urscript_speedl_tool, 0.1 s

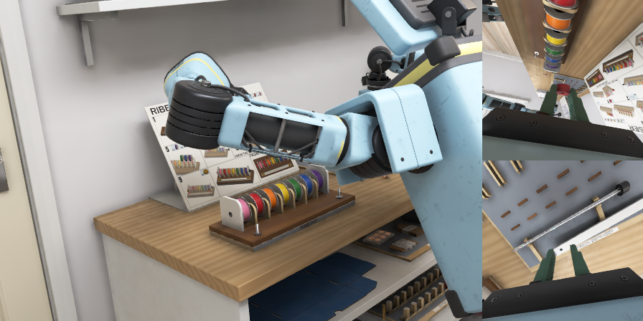R 373 413 1658, -5 100 4, 89 3 45, 30. L 12 305 1313, 51 71 49, -68 0 73, 23. Base. Camera 523, -2 28 96, 100 8 0

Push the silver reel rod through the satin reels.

speedl(in_tool([0.060, 0.041, 0.035, 0.15, -0.18, 1.35]), a=5) # right
rq_move(185) # right
speedl(in_tool([0.000, 0.000, 0.000, 0.00, 0.00, 0.00]), a=5) # left
rq_move(227) # left
set_base([0.000, 0.000, 0.00])
